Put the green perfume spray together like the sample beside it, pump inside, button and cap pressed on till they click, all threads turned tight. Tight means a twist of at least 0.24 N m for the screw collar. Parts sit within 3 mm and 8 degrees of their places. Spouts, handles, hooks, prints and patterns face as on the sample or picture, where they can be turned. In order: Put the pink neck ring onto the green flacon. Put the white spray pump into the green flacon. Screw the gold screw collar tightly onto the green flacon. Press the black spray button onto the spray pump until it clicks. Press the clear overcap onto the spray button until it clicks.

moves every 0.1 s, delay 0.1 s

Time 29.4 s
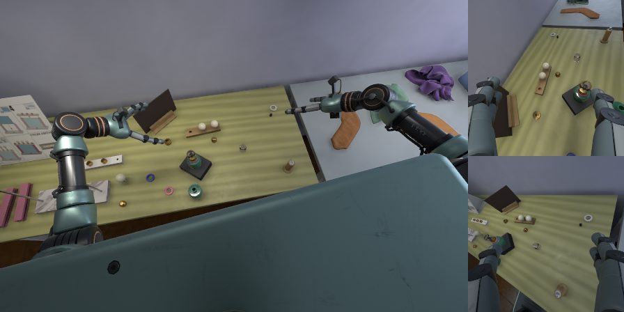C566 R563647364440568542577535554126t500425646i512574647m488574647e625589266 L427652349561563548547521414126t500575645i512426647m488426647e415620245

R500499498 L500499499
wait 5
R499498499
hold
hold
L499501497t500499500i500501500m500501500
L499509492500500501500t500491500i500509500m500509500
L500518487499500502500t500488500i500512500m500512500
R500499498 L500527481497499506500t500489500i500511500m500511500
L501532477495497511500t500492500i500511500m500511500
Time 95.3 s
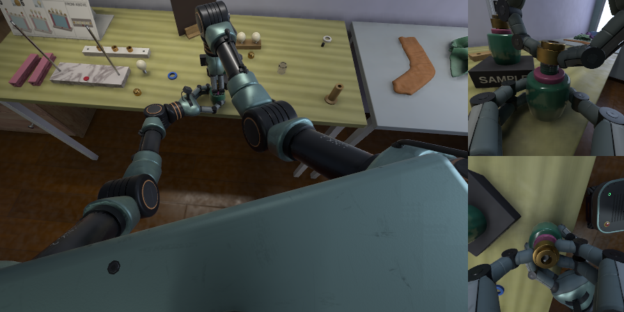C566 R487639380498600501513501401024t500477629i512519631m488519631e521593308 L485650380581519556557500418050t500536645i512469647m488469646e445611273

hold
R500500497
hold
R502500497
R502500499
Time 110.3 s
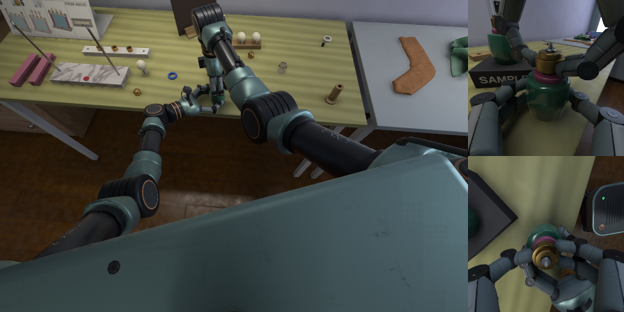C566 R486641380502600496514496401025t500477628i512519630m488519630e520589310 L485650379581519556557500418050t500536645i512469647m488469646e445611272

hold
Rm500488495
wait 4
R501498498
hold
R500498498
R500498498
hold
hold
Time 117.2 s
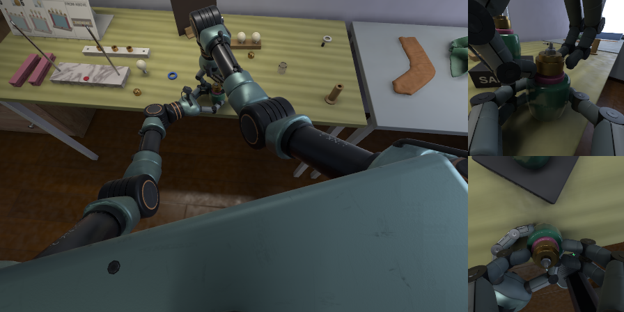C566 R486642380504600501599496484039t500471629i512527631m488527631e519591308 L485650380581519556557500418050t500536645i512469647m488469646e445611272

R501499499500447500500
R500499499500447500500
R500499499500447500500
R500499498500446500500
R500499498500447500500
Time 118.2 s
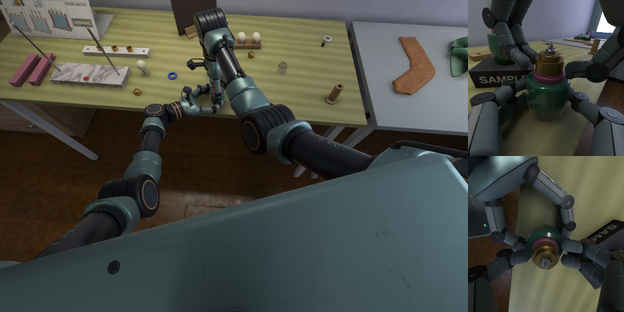C566 R486642380498600503474496596039t500471629i512527631m488527631e520594306 L485650380581519556557500418050t500536645i512469647m488469646e445611272

R500499498500448500500
R500499499500450500500
R501499499500459500500
R501498498500472500500
R501498498501484500500
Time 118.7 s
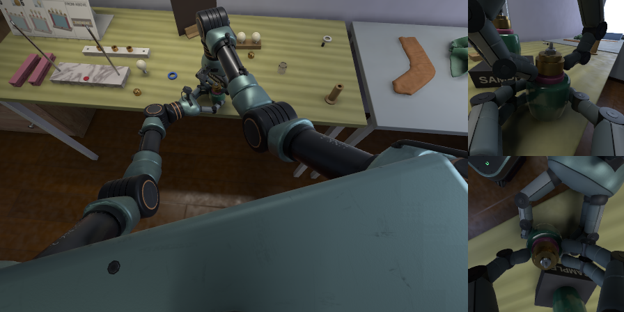C566 R486642380496600500409496542039t500471629i512527631m488527631e521593308 L485650380581519556557500418050t500536645i512469647m488469646e445611272

hold
R500499499
hold
Rt500503500i500498500m500497500
Rt500506500i500495500m500495500
Rm500495500
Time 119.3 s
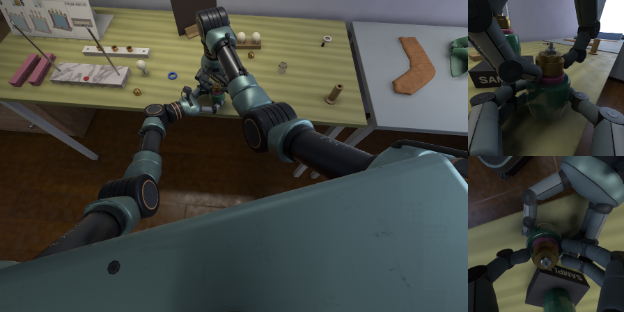C566 R486642380496600500406496534038t500472629i512527631m488527631e521594307 L485650379581519556557500418050t500536645i512469647m488469646e445611272

Ri500495500m500495500
Rt500497500i500495500m500495500
Ri500495500m500495500
Ri500495500m500501500
Ri500495500
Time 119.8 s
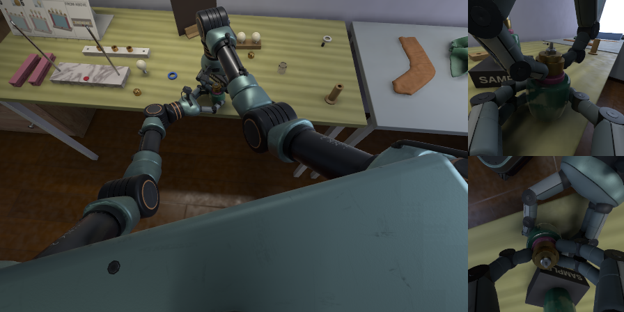C566 R486642380496600501406496534029t500474630i512520631m488520631e521594307 L485650379581519556557500418050t500536645i512469647m488469646e445611272

Rt500503500i500499500m500498500
Rt500508498i500496498m500493498
Rt500510497i500495497m500492497
Rt500508497
Rt500508497i500493497m500493497
Rt500509495i500492496m500492496
hold
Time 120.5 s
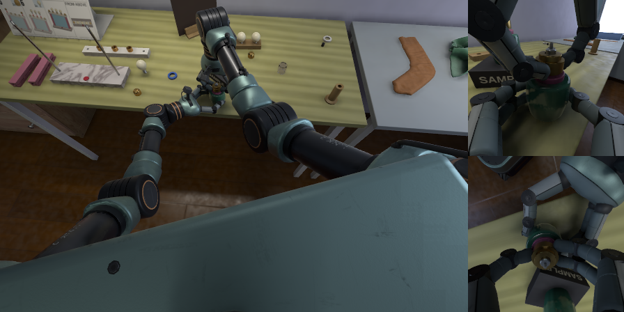C566 R486642380496600500406496534025t500476629i512517630m488519630e521594307 L485650380581519556557500418050t500536645i512469647m488469646e445611272

Rt500511495i500491496m500490496
R501499499500508500500t500510496
R500499499500517500500
R500499499500522500500
R500499499500523500500
R501499499500523500500
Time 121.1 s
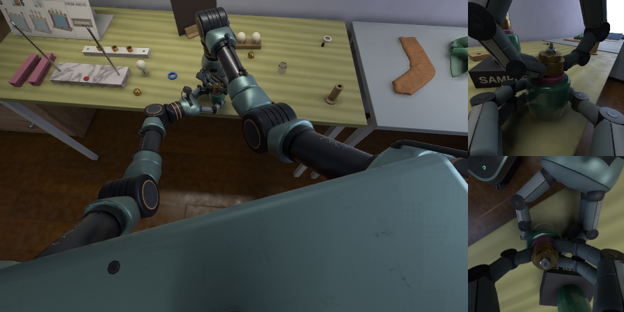C566 R486642380496600501420496560024t500476629i512517630m488519630e521594307 L485650380581519556557500418050t500536645i512469647m488469646e445611272

R501499499500523500500
R501499499500523500500
R500499499500523500500
R500499499500522500500
R501499499500523500500
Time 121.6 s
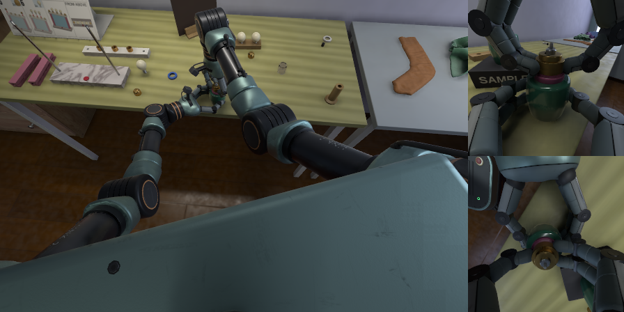C566 R486642380497600503453497588024t500476629i512517630m488519630e521594307 L485650380581519556557500418050t500536645i512469647m488469646e445611272

R501499499500523500500
R501499498500523500500
R501499498500523500500
R500499499500523500500t500511495i500491496m500490496
R500499499501523500500t500512494i500490495m500489495
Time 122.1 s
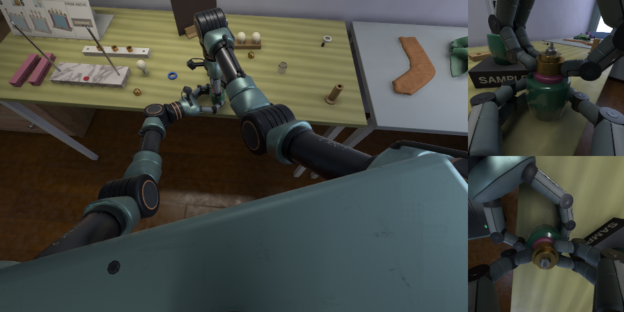C566 R486642380499600503490497599024t500476629i512517630m488519630e520594306 L485650379581519556557500418050t500536645i512469647m488469646e445611272

R501499499501523500500
R501499498500523500500t500510495i500491496m500490496
R501499498500523500500t500510496
R501499499500523500500t500511495i500490496m500489496
R501499499500523501500t500513494i500489495m500488495
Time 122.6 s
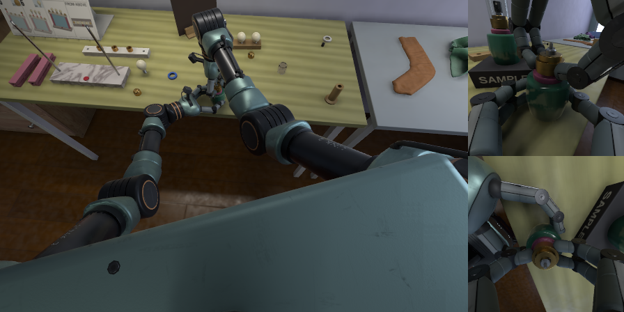C566 R486642380501600504538496593024t500477629i512517630m488519630e520594306 L485650379581519556557500418050t500536645i512469647m488469646e445611272

R501499499500522501500t500514493i500488494m500487494
R501499498500523500500
R501499498500523500500
R500499498500524500500
R501499499500523500500
